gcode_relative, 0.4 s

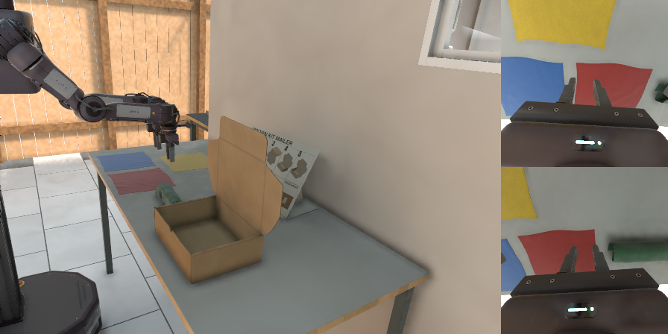R 607 -88 928, 4 1 -100, 4 -100 0, 30. L 599 102 929, 4 0 -100, 4 -100 0, 34. Base. Camera 176 -1575 1461, 46 82 -34, 88 -47 6

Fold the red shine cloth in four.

T1 G91 G1 X9.1 Y0.1 Z-4.4 A-0.4 B1.5 C0.3 S29.5
T2 G91 G1 X8.9 Y-0.7 Z-5.7 A-0.6 B1.9 C0.0 S29.8
